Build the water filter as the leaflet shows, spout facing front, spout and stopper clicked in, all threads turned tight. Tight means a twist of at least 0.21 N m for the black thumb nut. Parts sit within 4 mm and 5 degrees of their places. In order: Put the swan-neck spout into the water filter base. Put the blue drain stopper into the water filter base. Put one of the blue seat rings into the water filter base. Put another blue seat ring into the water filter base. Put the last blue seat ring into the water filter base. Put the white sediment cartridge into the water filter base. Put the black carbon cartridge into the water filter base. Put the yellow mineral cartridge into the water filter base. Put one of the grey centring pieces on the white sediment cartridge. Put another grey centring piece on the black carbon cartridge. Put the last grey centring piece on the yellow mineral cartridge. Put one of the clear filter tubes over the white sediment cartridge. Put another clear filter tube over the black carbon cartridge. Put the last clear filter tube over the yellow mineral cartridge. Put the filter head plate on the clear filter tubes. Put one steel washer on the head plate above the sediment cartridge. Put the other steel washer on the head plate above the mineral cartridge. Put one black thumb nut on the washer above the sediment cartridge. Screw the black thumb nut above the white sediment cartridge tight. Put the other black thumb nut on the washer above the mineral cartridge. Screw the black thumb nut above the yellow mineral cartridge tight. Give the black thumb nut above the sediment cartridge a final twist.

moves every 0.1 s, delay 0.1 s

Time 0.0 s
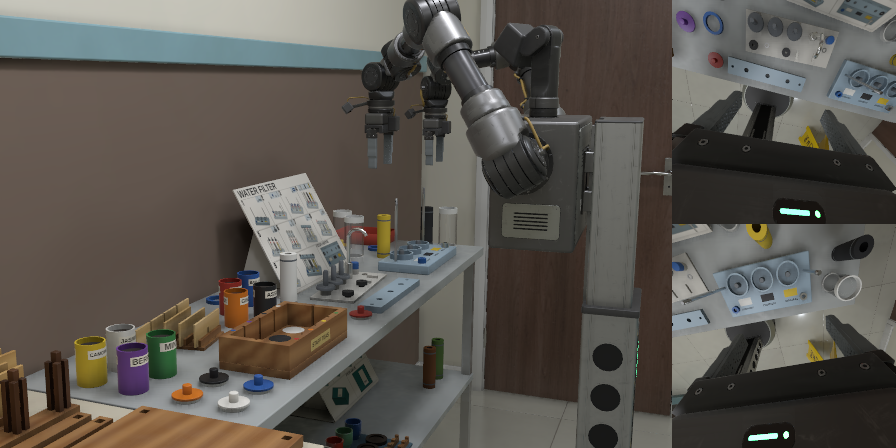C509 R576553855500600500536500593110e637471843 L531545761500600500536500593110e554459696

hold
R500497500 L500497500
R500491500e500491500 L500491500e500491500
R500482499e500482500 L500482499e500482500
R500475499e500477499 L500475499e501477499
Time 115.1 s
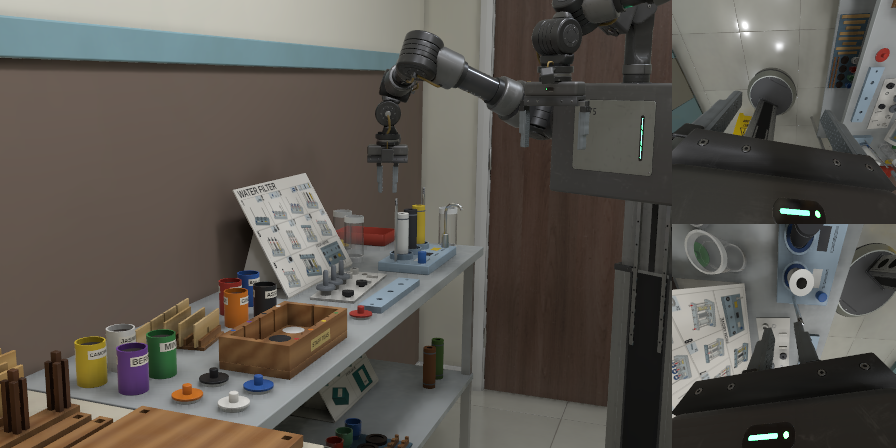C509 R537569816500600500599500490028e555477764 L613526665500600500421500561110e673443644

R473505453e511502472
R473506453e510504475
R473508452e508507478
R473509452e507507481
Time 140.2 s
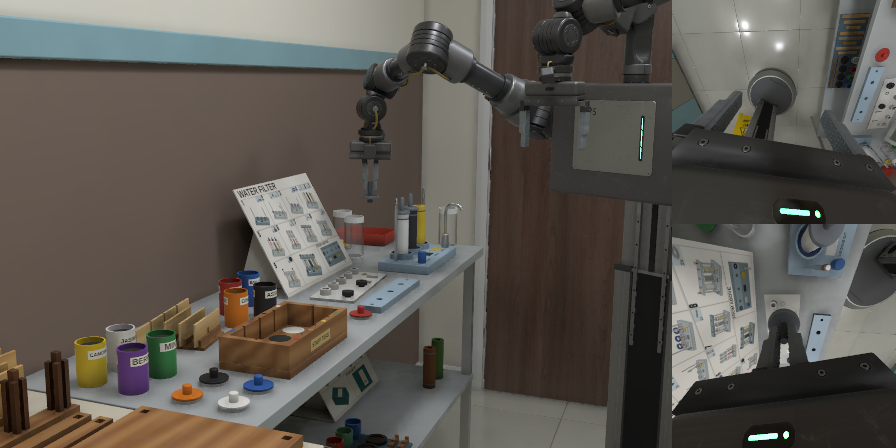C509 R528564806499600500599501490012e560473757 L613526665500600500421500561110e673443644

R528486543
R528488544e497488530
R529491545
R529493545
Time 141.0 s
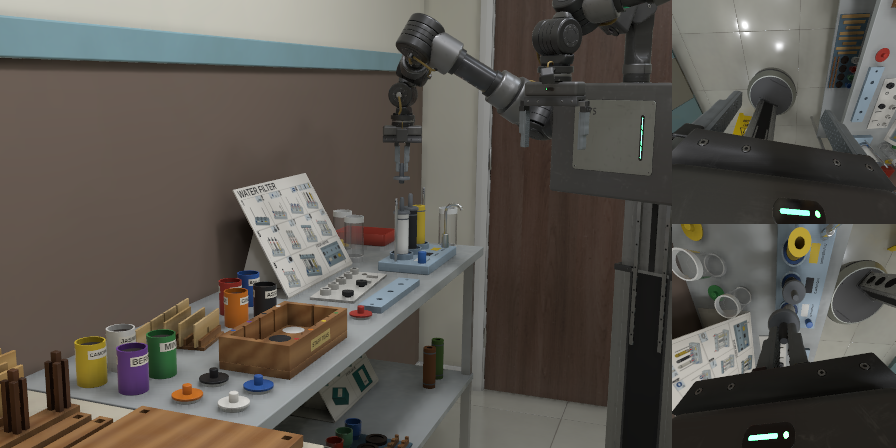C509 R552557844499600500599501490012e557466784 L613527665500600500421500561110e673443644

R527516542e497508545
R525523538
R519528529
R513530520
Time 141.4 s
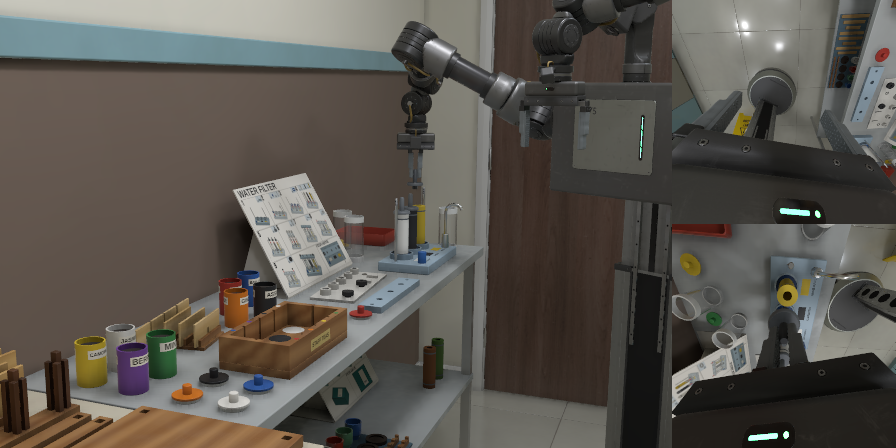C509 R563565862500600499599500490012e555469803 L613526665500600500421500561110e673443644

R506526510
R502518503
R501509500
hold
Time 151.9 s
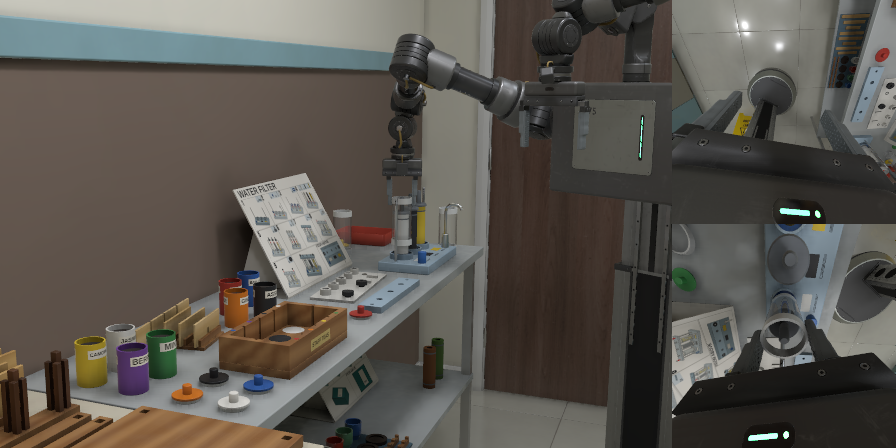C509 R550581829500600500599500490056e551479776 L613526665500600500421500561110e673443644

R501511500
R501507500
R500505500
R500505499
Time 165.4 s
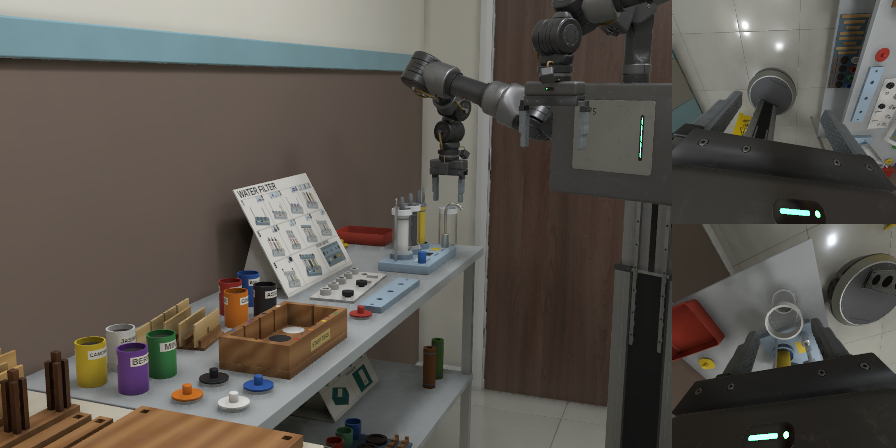C509 R591587892500600500586500449072e565487845 L613526666500600500421500561110e673443644

hold
hold
R500504500
R500509500
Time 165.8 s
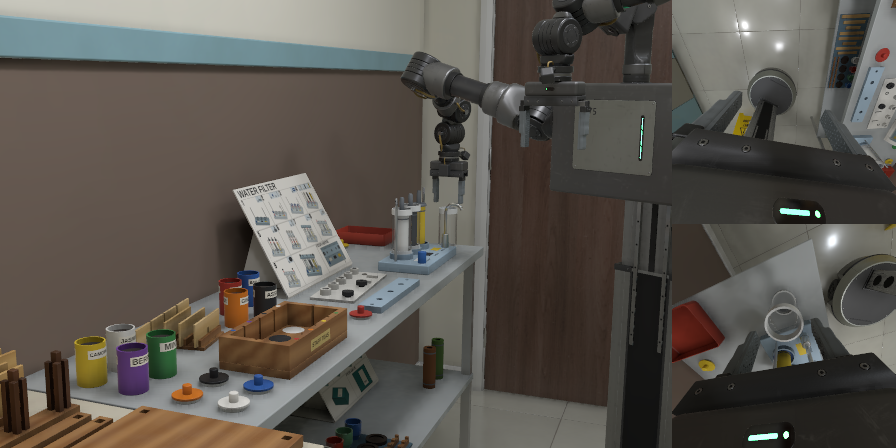C509 R591588892500600500586500448072e565487845 L613526665500600500421500561110e673443644

R501514500
R500517500
R500516500
R500513500
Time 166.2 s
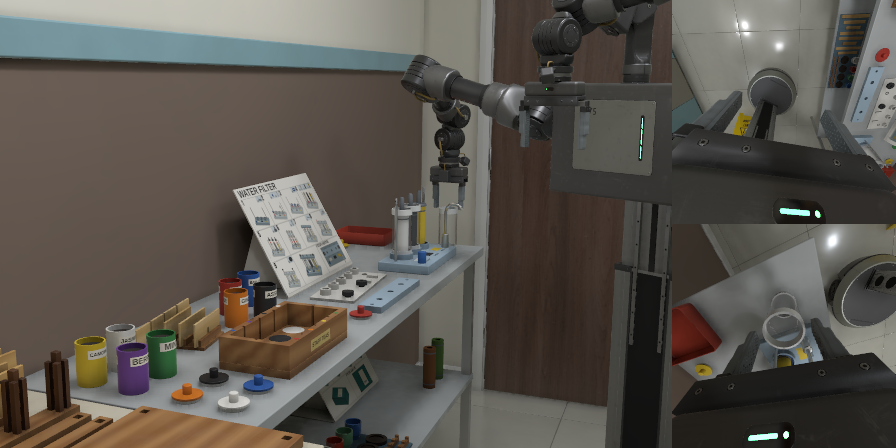C509 R591593892500600500586500448072e565490847 L613526665500600500421500561110e673443644

R500508499
R501503499
R501501499
R500500500
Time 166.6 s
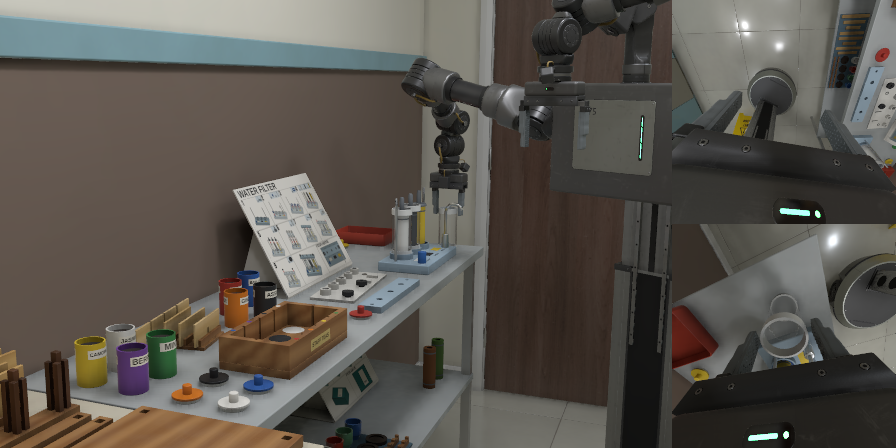C509 R592597892500600500586500448072e566492848 L613526665500600500421500561110e673443644

hold
R500500500500500500460
R500500500500500500460
R500500500500500500460
R500500500500500500460
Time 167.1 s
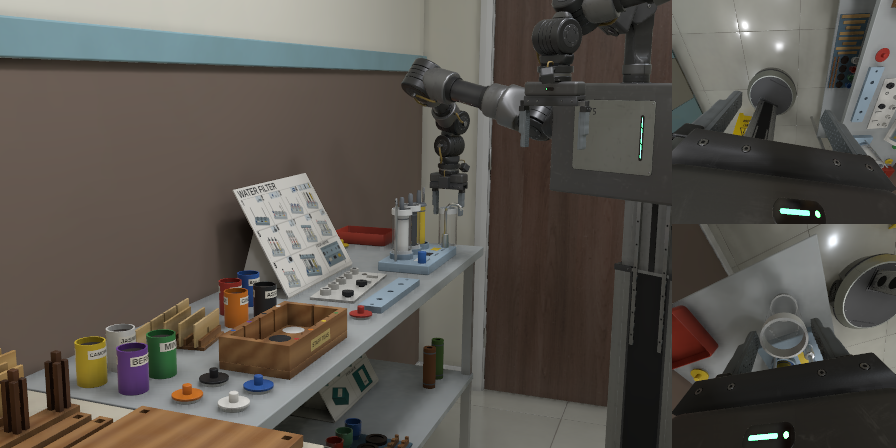C509 R591597892500600500586500448068e566492848 L613526665500600500421500561110e673443644

R500500499500500500460
R500500499500500500490
R500500500500500500490
R500500500500500500490
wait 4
R500493500
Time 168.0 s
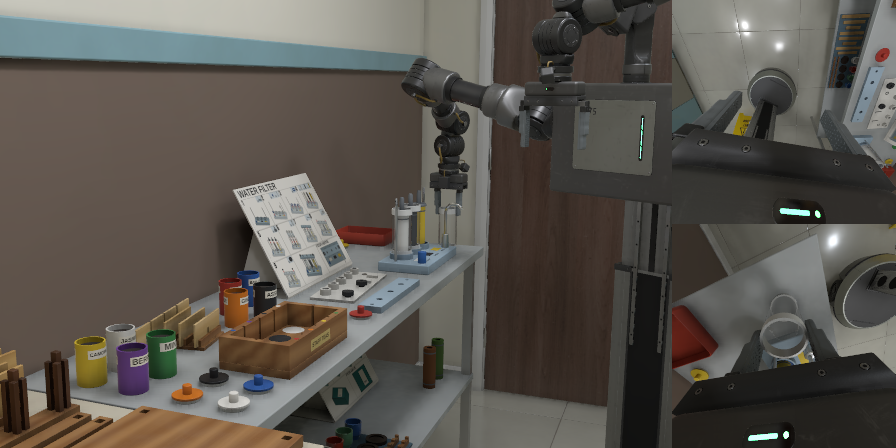C509 R591597892500600500586500448057e566492848 L613526665500600500421500561110e673443644

R500484500
R501473500
R501463499
R501453499
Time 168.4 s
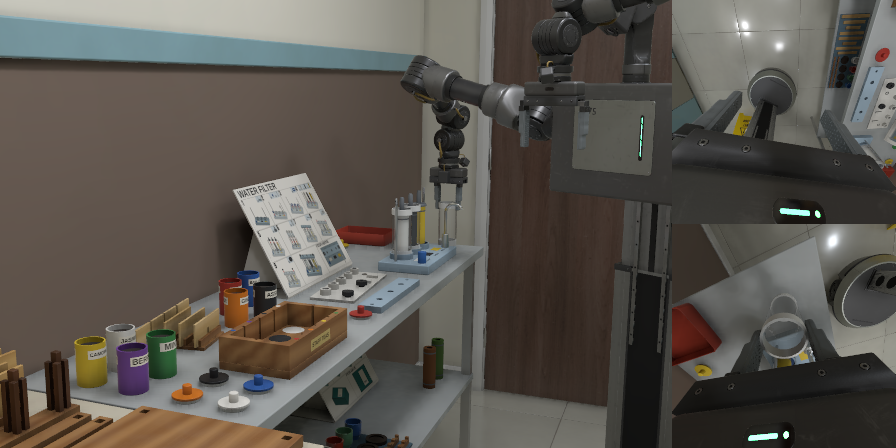C509 R591591892500600500586500448057e565489846 L613526665500600500421501561110e673443644

R500448500e502474487
R499446499e505470486
R496446496e509461482
R492446491e509460477
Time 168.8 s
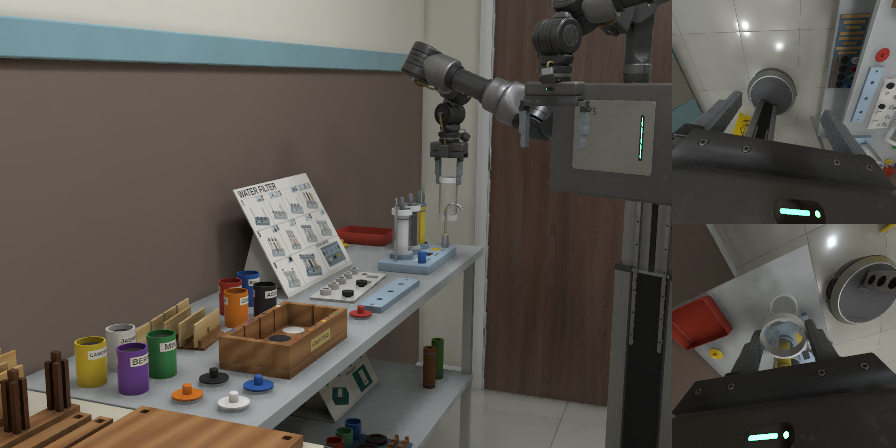C509 R591570892500600500586500448057e565479840 L613527665500600500421501561110e673443644

R488449486e507464473
R481453480e508462466
R475460475e507466462
R469469469
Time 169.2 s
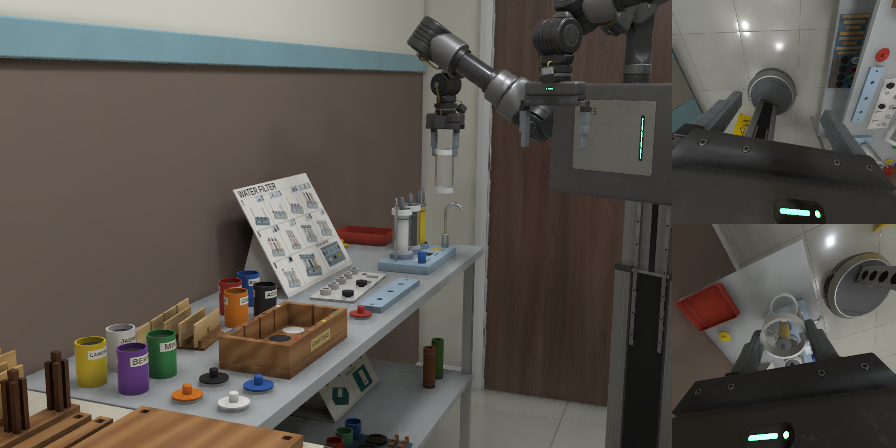C509 R586548886500600500586500448057e569462828 L613526665500600500421500561110e673443644

R466479465
R464494464
R466510466
R477525477
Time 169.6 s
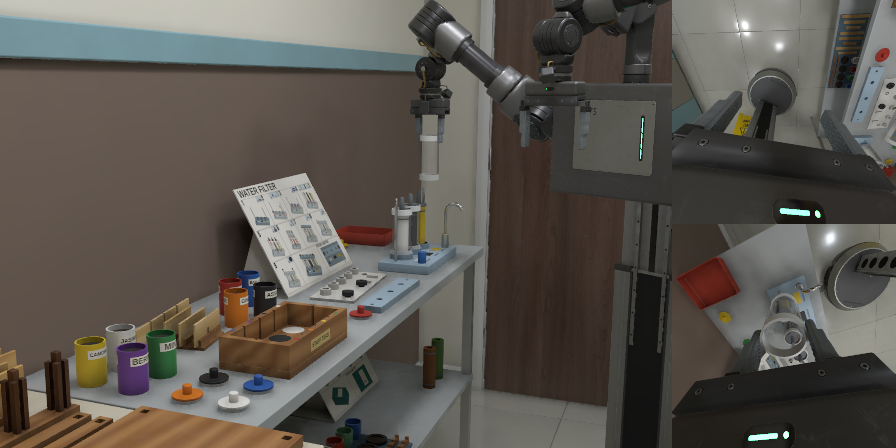C509 R572539872501600501586500448057e567456810 L613526665500600500421500561110e673443644

R489533490
R498530498
R501521501
R501510500
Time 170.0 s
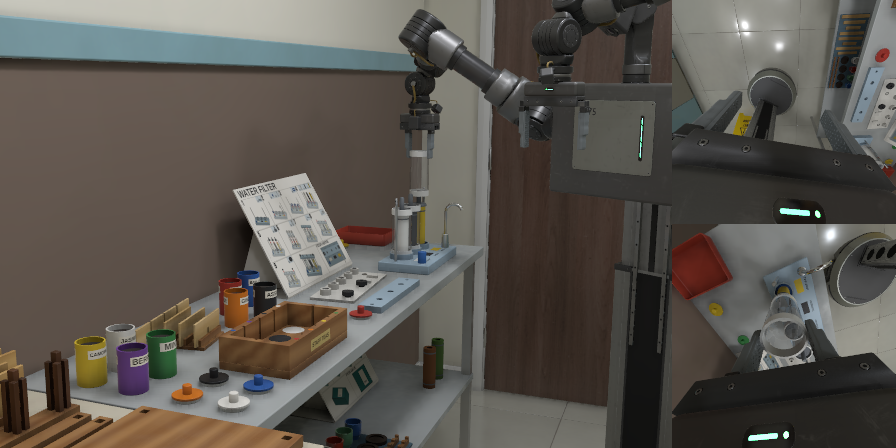C509 R565551865500600500586500448057e560463806 L613527665500600500421500561110e673443644

hold
hold
hold
R500500501
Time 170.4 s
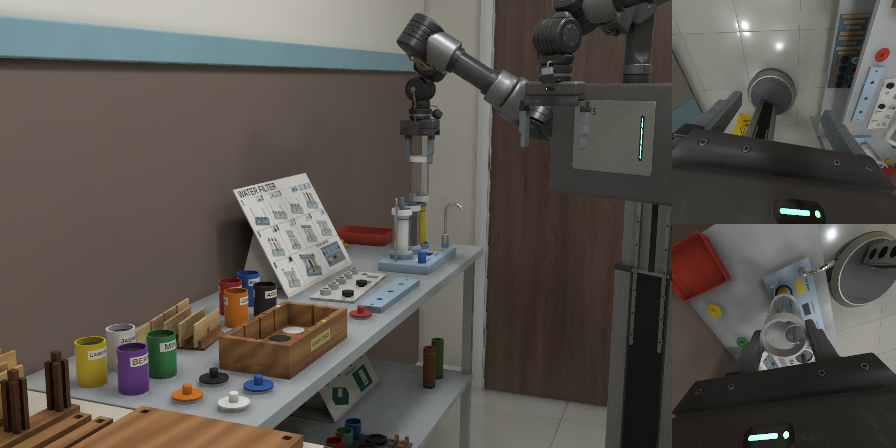C509 R566554865500600500586500448057e559464806 L613526665500600500421500561110e673443644

R500502501
R500505500
R501507500
R501508500
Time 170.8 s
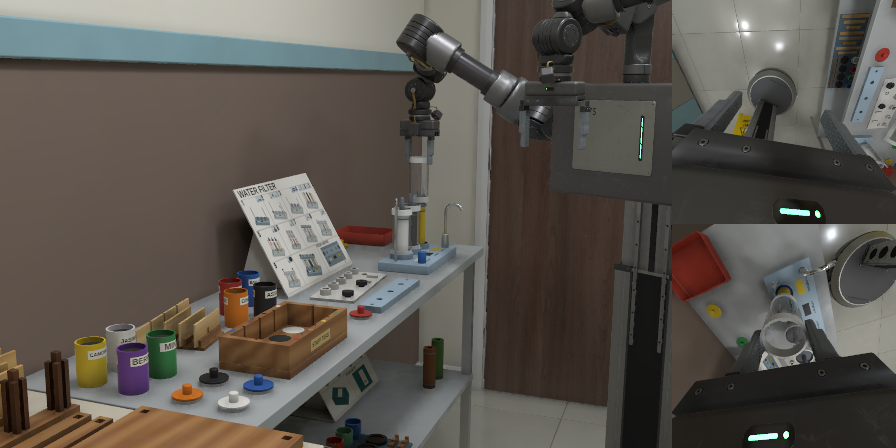C509 R565555866500600500586500448057e559465806 L613526665500600500421500561110e673443644

R500510500
R500519500
R501528500e494513509
R500536500
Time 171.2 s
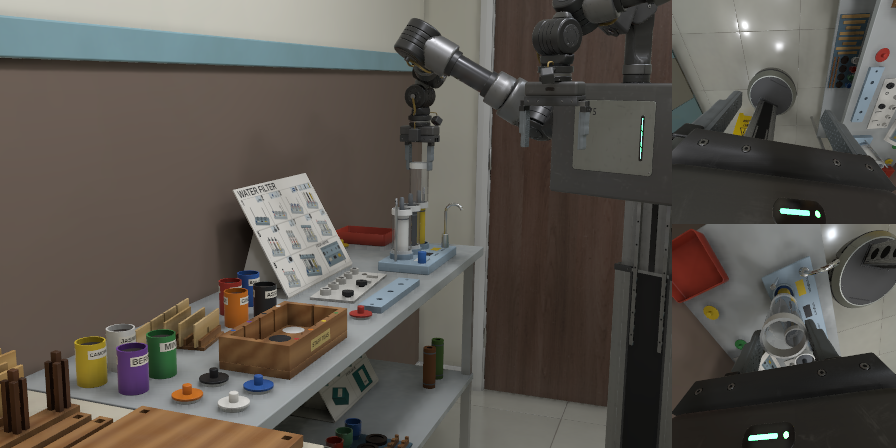C509 R566560865500600500586500448057e557468808 L613526665500600500421500561110e673443644

R500541500
R500539500
R500532500
R501523499
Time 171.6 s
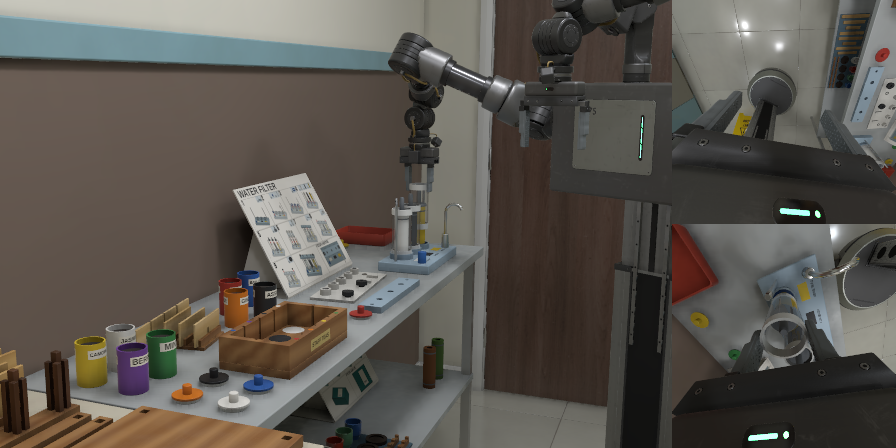C509 R566577866500600500586500448057e553477812 L613526665500600500421500561110e673443644

R501516499
R501511500
R500508500
R500506500
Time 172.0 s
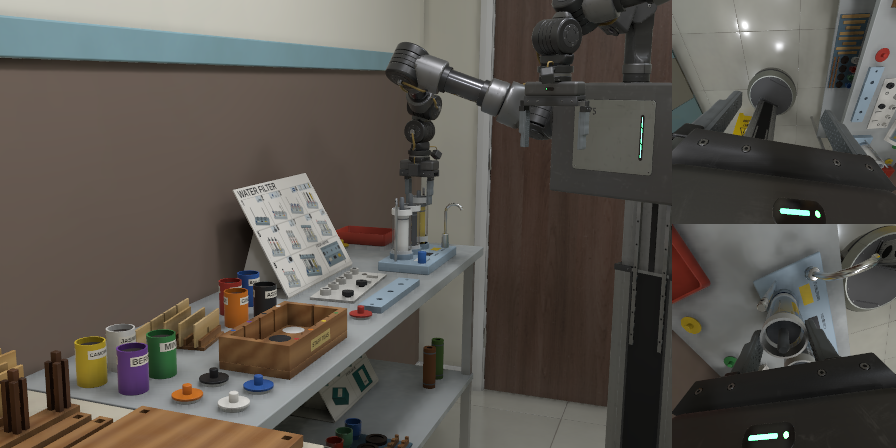C509 R566585865500600500586500448057e552483815 L613526665500600500421500561110e673443644

R500505500
R500504500
R501503500
hold
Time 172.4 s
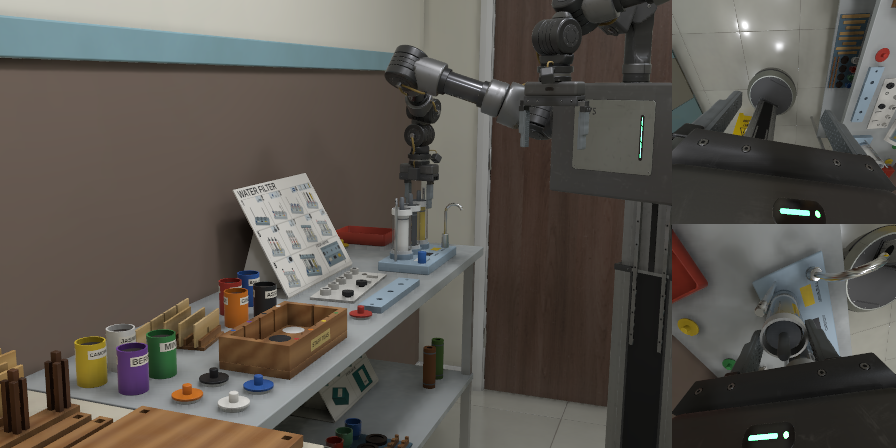C509 R565587866500600500586500448057e551484816 L613526665500600500421500561110e673443644

hold
hold
R500500499499500500511
hold
R500500500
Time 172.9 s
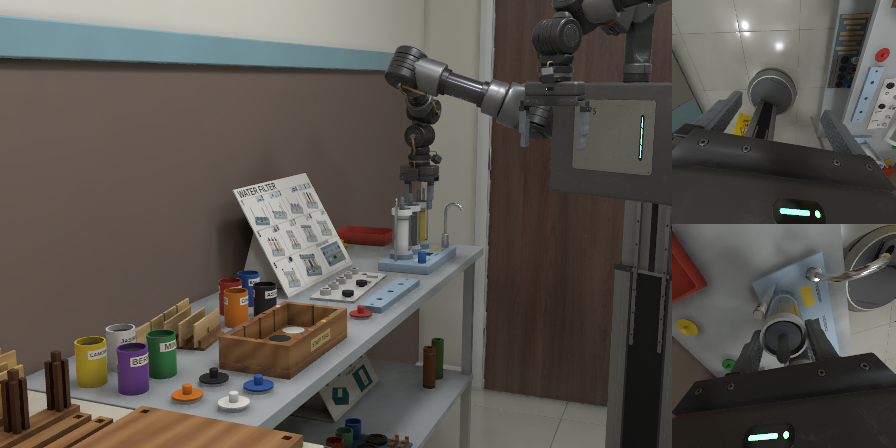C509 R566588866500600500586500448057e551485816 L613526665500600500421500561110e673443644

hold
hold
hold
R500493500
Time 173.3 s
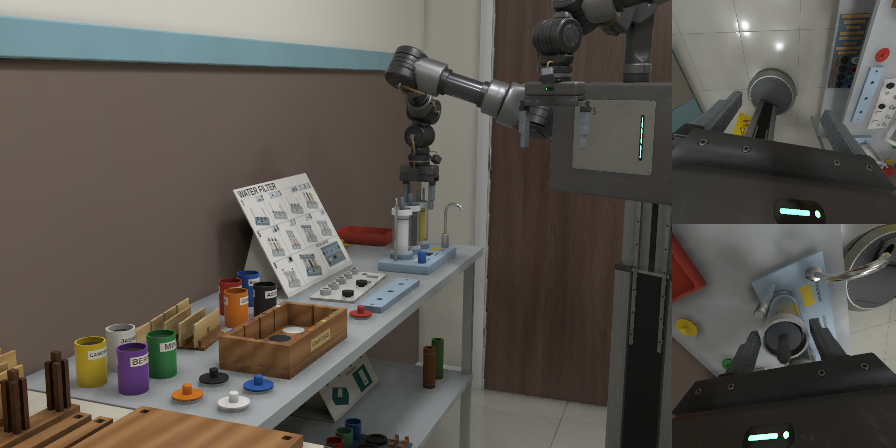C509 R566588866500600499586500448068e551485816 L613526665500600500421500561110e673443644

R500485500501501501500
R500473499501506501500
R499465496500514500497
R495458487500523500500
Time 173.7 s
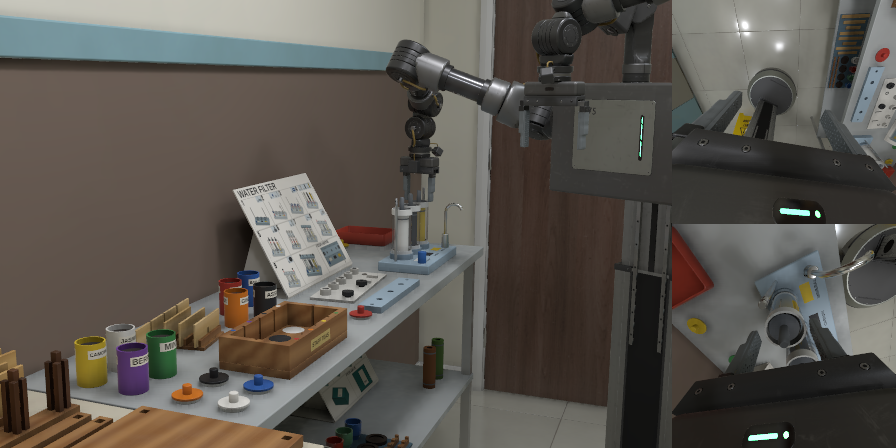C509 R565580865499600500582501443068e552481814 L613526665500600500421501561110e673443644

R490458477500530500500e511466467
R485468465500533500500
R482480456500533499500
R481491451500533499500
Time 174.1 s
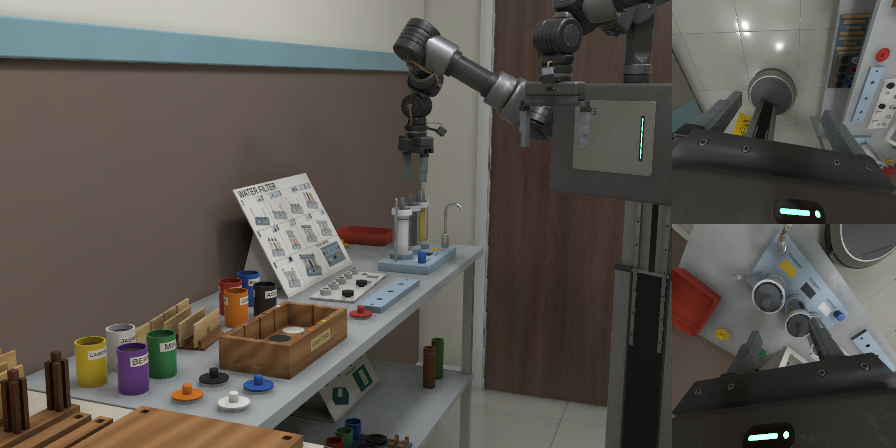C509 R561565854499600501550501413065e556468800 L613526665500600500421500561110e673443644

R481499449499533500500
R484506449499533500500
R486509449500534500500
R488511448500534500500
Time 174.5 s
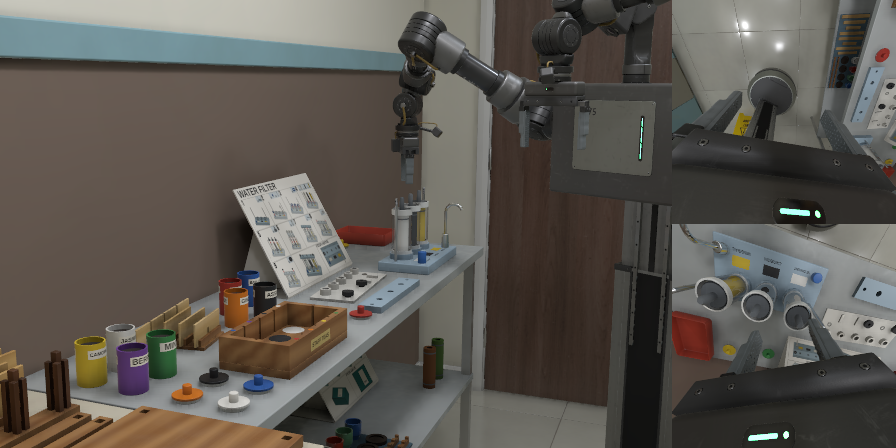C509 R553565832500600501503501400065e558465779 L613526665500600500421501561110e673443644

R489512448500534500500e508505458
R490514448500534500500e510506460
R492515448499534500500
R494515449499533500500
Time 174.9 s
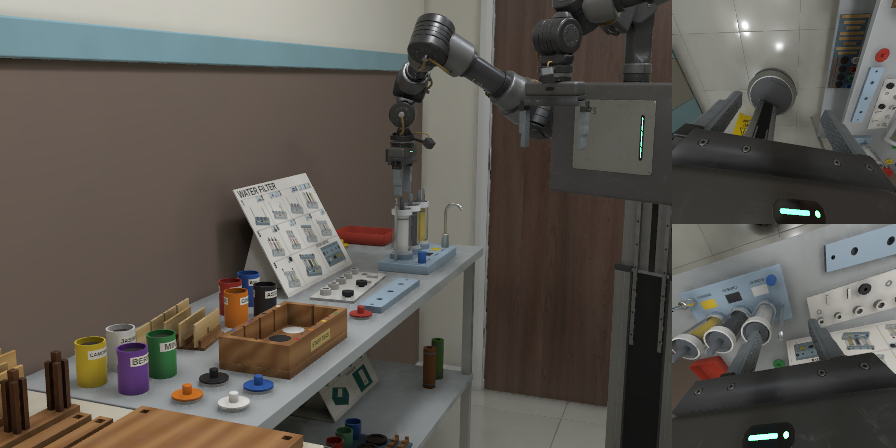C509 R549571810501600501454501411065e561468760 L613527665500600500421500561110e673443644

R495515450500533501500
R497515449500534501500
R499514450500534500500
R500513454500531500500
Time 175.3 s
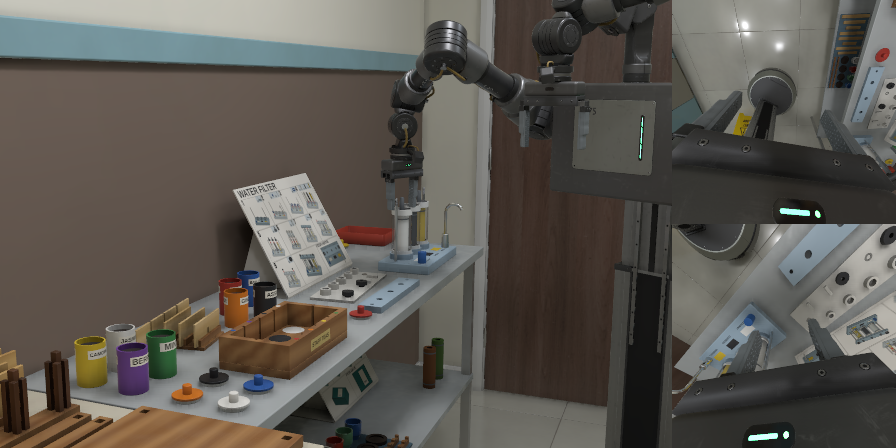C509 R547577788500600501417501444065e568474742 L613526665500600500421501561110e673443644

R501511461499526500500
R501507472499519500500
R500505481499513500500
R500502491500507500500e505499496
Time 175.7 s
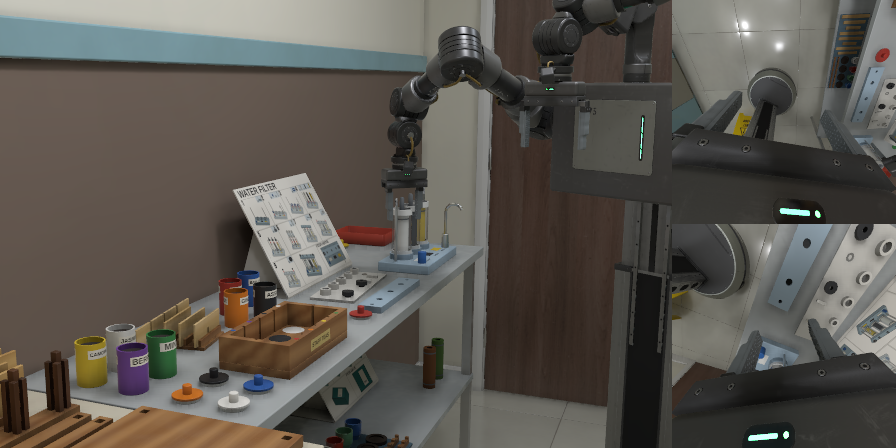C509 R547581773501600500403501475065e575478731 L613526665500600500421500561110e673443644

hold
hold
hold
hold
B500500501
